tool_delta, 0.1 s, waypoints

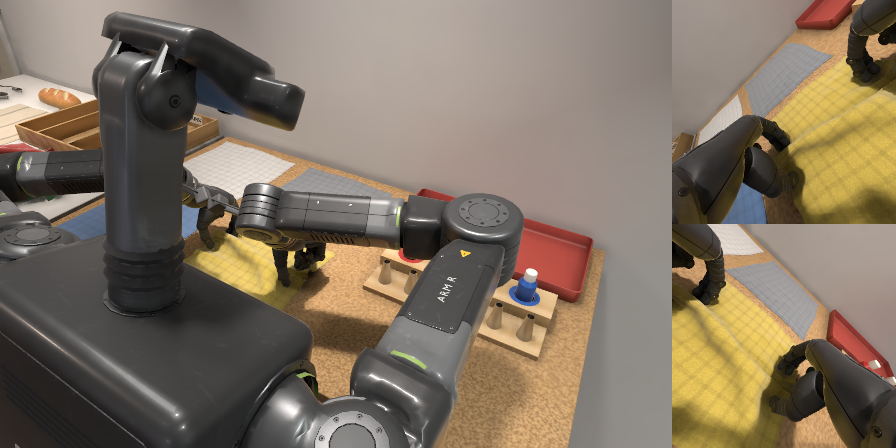R -62 565 671, 0 100 1, 45 -1 90, 40, tips 14 19 124, 24 74 125, 6 74 125, -10 40 66, -22 39 60. L -218 565 775, 0 100 1, -63 1 -78, 40, tips 15 -19 124, 23 -74 125, 6 -74 125, -10 -40 66, -22 -39 60. Base. Camera 1380, 2 56 83, 100 -3 0

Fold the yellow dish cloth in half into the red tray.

R500500502500500500498t501502500i500498500m500498500r501500500l500500500 L500500503500500499498t500498500i500501500m500502500r500500500l500500499 B500500500
